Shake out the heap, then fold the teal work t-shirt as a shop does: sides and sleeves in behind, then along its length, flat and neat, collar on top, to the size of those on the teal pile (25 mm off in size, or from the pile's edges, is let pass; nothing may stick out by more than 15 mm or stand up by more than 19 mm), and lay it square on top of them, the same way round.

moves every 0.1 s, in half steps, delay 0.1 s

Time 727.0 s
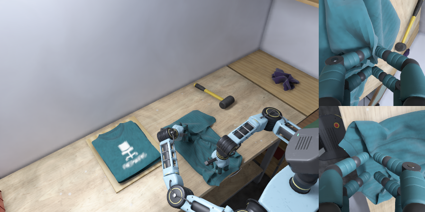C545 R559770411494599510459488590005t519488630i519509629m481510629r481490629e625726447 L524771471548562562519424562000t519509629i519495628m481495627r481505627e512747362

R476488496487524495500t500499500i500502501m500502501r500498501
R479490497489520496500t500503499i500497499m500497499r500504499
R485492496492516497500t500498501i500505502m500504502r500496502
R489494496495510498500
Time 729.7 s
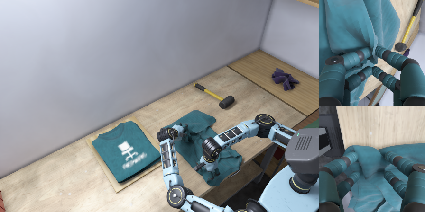C545 R548781409500600500445500584041t519471631i519528631m481528631r481471631e617730441 L524771471548562562519424562000t519509629i519495628m481495627r481505627e512747362

R502530499
R502528499
R502522499
R502514499
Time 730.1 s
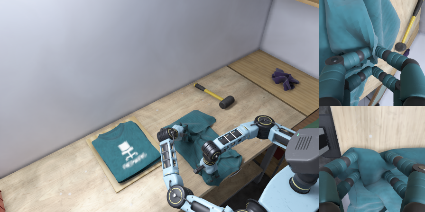C545 R548786409500600500444500583042t519471631i519529631m481528631r481471631e617733441 L524771471548562562519424562000t519509629i519495628m481495627r481505627e512747362

R502508499
hold
Rm500501500
hold
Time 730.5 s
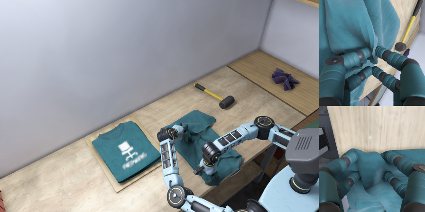C545 R548788409499600501445499583042t519471631i519529631m481528631r481471631e617733441 L524771471548562562519424561000t519509629i519495628m481495627r481505627e512747362

hold
hold
Ri500501500m500501501
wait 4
Rm500502500
R502502499497500499500
hold
Rt500501499m500502501
hold
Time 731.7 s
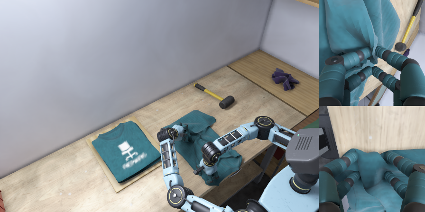C545 R548788409500600500445500583042t519471631i519529631m481529631r481471631e617734441 L524771471548562562519424562000t519509629i519495628m481495627r481505627e512747362

Rt499500500
Rt500499501
R502500499i500500501
R502494499
R504482500
R504464500
R504452500
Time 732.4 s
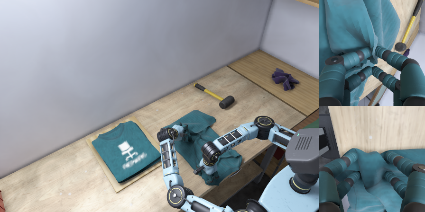C545 R548787409500600500445500583042t519471631i519529632m481530631r481471631e617733441 L524771471548562562519424562000t519509629i519495628m481495627r481505627e512747362

R506448499i500500499m500499499
R508452503500502500500t500501499i500499499m500498499r500501500
R512458508500506500500
R519462513499510498500t500502500i500497500m500497500r500502500e511492510
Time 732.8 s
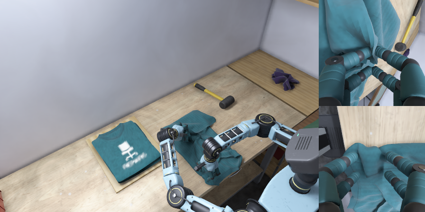C545 R549779409500600500445500583042t519471631i519529631m481529631r481471631e618730442 L524771471548562562519424561000t519509629i519495628m481495627r481505627e512747362

R526464519500510500500t500505500i500492499m500492499r500507499
R535468524500510500500t500501500i500498500m500499500r500502500
R542470529500510500500t500501500m500500501
R548474533499510498500m500501500
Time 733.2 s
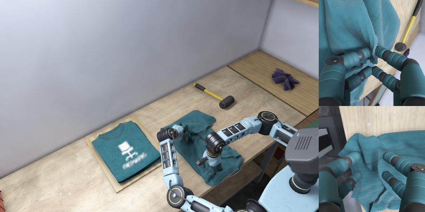C545 R552773412499600500449500586033t519474631i519524631m481524631r481476630e621728445 L524771471548562562519424561000t519509629i519495628m481495627r481505627e512747362

R553478539501510497500
R552484538502510499500e549484530
R543490531500508500500e542480525
R532494521500506500500e533482518
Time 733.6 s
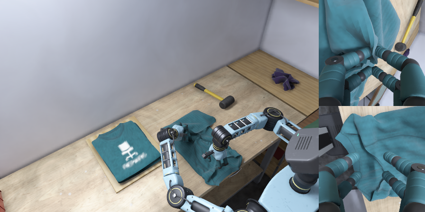C545 R560769418500600500454500589036t519474631i519526631m481525631r481475631e629727450 L524771471548562562519424562000t519509629i519495628m481495627r481505627e512747362

Re515490509
hold
hold
hold
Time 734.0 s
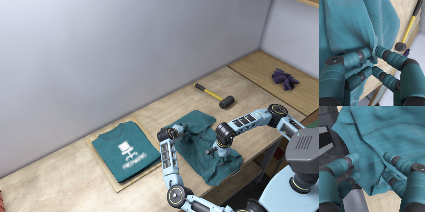C545 R564768421500600500457500590036t519474631i519526631m481525631r481474631e633724452 L524771471548562562519424562000t519509629i519495628m481495627r481505627e512747362

R508498503t500501500i500499500
R514500507r500501500
R524500513500498500500t500504499i500494499m500495499r500506499
R534502522t500500501i500500501m500500501r500500501
R546504529499496498500t500503499i500495499m500495499r500505499
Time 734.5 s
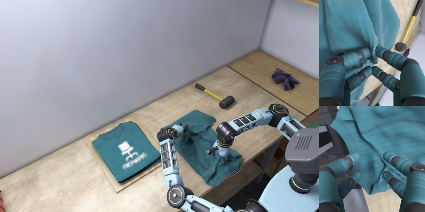C545 R565768422500600500457500590033t519475631i519524631m481525631r481476631e635724453 L524771471548562562519424562000t519509629i519495628m481495627r481505627e512747362

R556506536499496498500t500499500i500501500m500501500r500499500
R559510537499496498500t500504499i500495499m500495499r500505499
R556514536500496500500t500499500i500500501m500501500r500500501
R553516533502496499500t500503499i500495499m500495499r500505499
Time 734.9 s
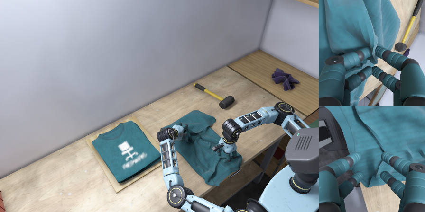C545 R574769427500600499455500589029t519477630i519522630m481522630r481478630e644725456 L524771471548562562519424562000t519509629i519494628m481495627r481505627e512747362

R547518531502494499500t500501501i500500501m500500501r500500501
R543520527t500503500i500495499m500496500r500504499
R539522524499496498500t500500501i500501501m500501501r500499501
R533526520499496498500
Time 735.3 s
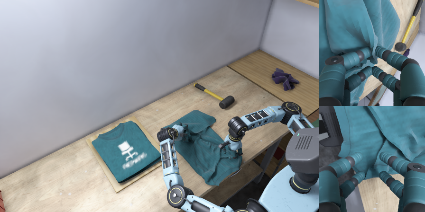C545 R582772433500600500452500588024t519479631i519519631m481520630r481481631e653727458 L524771471548562562519424562000t519509629i519494628m481495627r481505627e512747362

R530528517
R525534515
R521538512i500501500r500499500
R518538511
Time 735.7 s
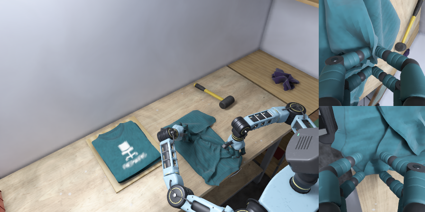C545 R587777436500600500451500587025t519479631i519520631m481521631r481480631e659729458 L524771471548562562519424562000t519509629i519494628m481495627r481505627e512747362

R518536510
R518534510
R517530508
R517524508
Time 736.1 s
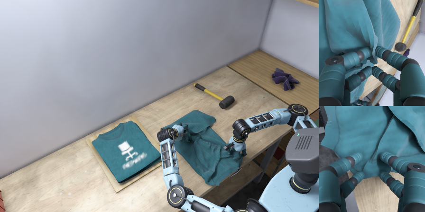C545 R590784438500600500451501587026t519479631i519521631m481521631r481479631e663732458 L524771471548562562519424562000t519509629i519494628m481495627r481505627e512747362

R514518507
R511512506
R511506504
R511506504
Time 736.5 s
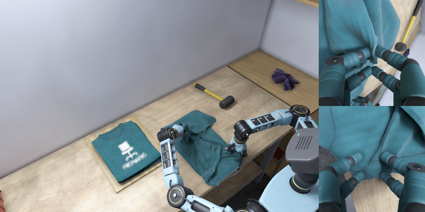C545 R592787439500600500451500587025t519479631i519520631m481521631r481479631e666733458 L524771471548562562519424562000t519509629i519494628m481495627r481505627e512747362

R510504502i500501500
R510504502
Ri500502501
hold
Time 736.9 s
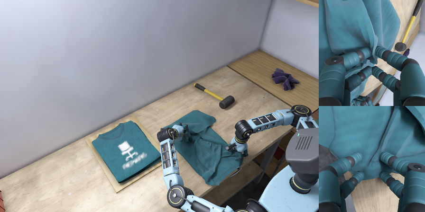C545 R593787440500600500450500587025t519479631i519520630m481521631r481479631e667733457 L524771471548562562519424562000t519509629i519494628m481495627r481505627e512747362

Ri500502501
hold
Ri500502501
hold
Ri500503502
hold
Rm500500501
hold
Ri500503501
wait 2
R502498499i500504501m500501500
R502488499t500499500i500506501m500502500r500498500
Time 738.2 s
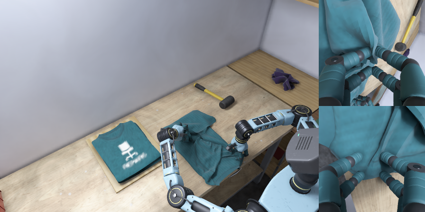C545 R593787440500600500450500587025t519479631i519520631m481521632r481479631e668733457 L524771471548562562519424562000t519509629i519494628m481495627r481505627e512747362

R502470499i500506501m500503499
R500456500t500497500i500507500m500503499r500497500
R496452500t500498500i500502500
R488456503t500497500i500500499m500502500r500497500
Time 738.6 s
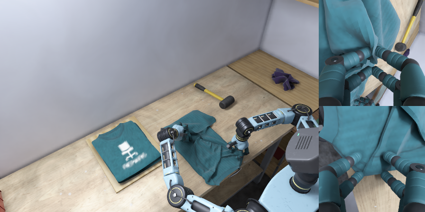C545 R593782440500600500451500587033t519477631i519526632m481523631r481477631e667732458 L524771472548562562519424562000t519509629i519494628m481495627r481505627e512747362

R474464510r500498500
R459470517t500498500i500500499m500502500r500498500
R449478523
R444482526t500498500i500501500m500502500r500498500
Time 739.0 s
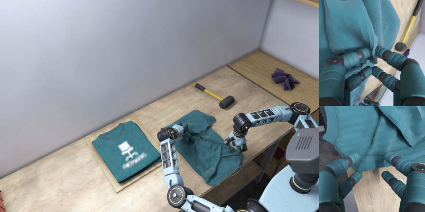C545 R589777442501600500451501587035t519474631i519526631m481525631r481475631e664729458 L524771471548562562519424562000t519509629i519494628m481495627r481505627e512747362

R447490529
R452496531i500501500m500502500r500498500
R456502533
R460504534i500501500m500501500
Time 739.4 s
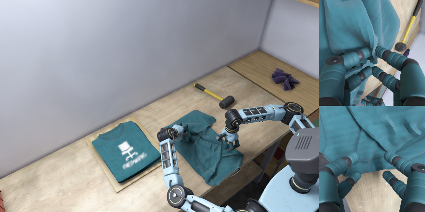C545 R580775448501600499451501587038t519473631i519527631m481527631r481473631e655728458 L524771471548562562519424562000t519509629i519494628m481495627r481505627e512747362

R467506528
R479504521
R490502511
hold
